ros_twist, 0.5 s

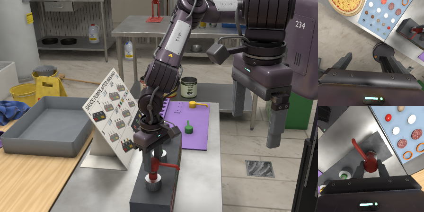R 554 -1 997, 1 0 -100, 83 56 1, 36. L 454 344 1297, 0 0 -100, 0 -100 0, 110. Base. Camera 774 817 1601, -26 -86 -44, -96 29 -2

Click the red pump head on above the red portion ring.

right_twist: {linear: {x: 0.002, y: 0.001, z: 0.028}, angular: {x: -0.01, y: 0.01, z: 0.00}}
right_gripper: {position: 0.053}
left_twist: {linear: {x: 0.002, y: 0.000, z: 0.000}, angular: {x: 0.00, y: 0.00, z: 0.00}}
left_gripper: {position: 0.110}
cmd_vel: {linear: {x: 0.000, y: 0.000}, angular: {z: 0.000}}
